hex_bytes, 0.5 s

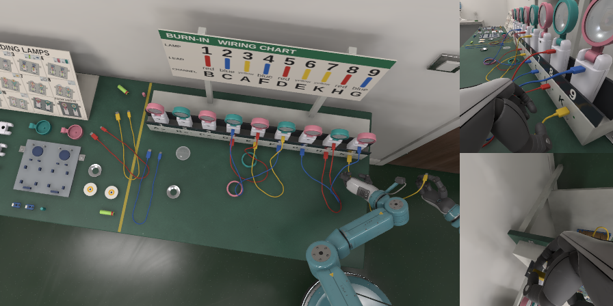R 674 1225 231, -47 -40 79, -39 89 21, 1, tips 18 34 106, 18 57 108, 7 44 67. L 457 1293 247, 17 78 61, 98 -8 -16, 12, tips 17 -28 107, 18 -66 108, 6 -44 75. Base. Camera 1357, 1 97 24, 100 -1 0

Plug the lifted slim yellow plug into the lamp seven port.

8157F97F5800800800FFF8008008008008008008008008006A9C7C4D432D80F4F9E558047EF7FD80682E7FF8018017FE800800800
